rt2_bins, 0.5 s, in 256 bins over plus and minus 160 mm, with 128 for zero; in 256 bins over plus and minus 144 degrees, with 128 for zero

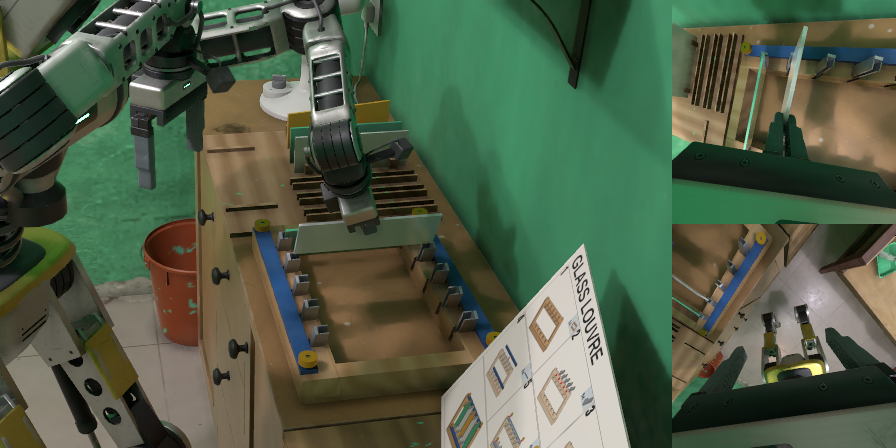R 278 -24 326, 0 0 -100, 0 -100 0, 110. L 459 237 146, 7 54 -84, 53 -74 -43, 5. Base. Camera 908 -1083 941, -31 81 -50, 92 38 5

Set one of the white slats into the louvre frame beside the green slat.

0 128 128 128 128 128 128 0 126 131 119 128 128 128 254 128 128 128
